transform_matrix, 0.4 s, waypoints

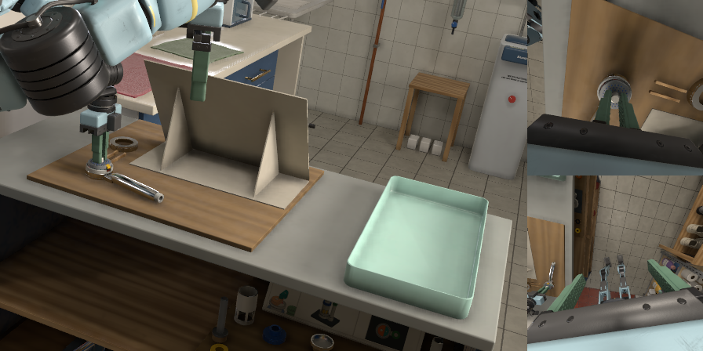R 481 -130 446, 0 0 -100, 0 -100 0, 110. L 263 432 61, 1 -1 -100, 36 93 -1, 14. Base. Camera 483 -1146 754, 10 91 -40, 99 -5 13
right matrix: 1.000 0.001 0.002 0.481 0.001 -1.000 0.002 -0.130 0.002 -0.002 -1.000 0.446; gripper: 0.110
left matrix: -0.934 0.357 0.009 0.263 0.356 0.934 -0.015 0.432 -0.013 -0.011 -1.000 0.061; gripper: 0.014
base: 0.000 0.000 0.000

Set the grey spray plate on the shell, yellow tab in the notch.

right matrix: 1.000 0.001 0.001 0.482 0.001 -1.000 0.002 -0.130 0.001 -0.002 -1.000 0.446
left matrix: -0.934 0.357 0.008 0.263 0.357 0.934 -0.015 0.432 -0.013 -0.011 -1.000 0.055; gripper: 0.008
